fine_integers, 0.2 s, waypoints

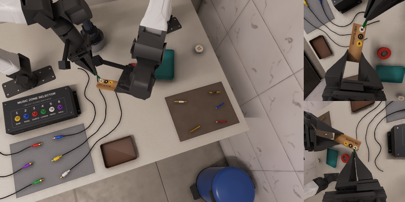R 221 -55 167, 50 24 -83, -9 -94 -33, 4. L 289 -2 139, -5 -31 -95, -71 68 -19, 34. Camera 559 -65 811, -24 20 -95, 46 89 7
22070,-5511,16721,-27400,2454,-7136,378,28892,-168,13940,11319,-27228,4059,3390

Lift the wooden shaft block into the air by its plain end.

22984,-5893,16323,-27440,2397,-7175,0,28898,-164,13936,11321,-27231,4057,3332
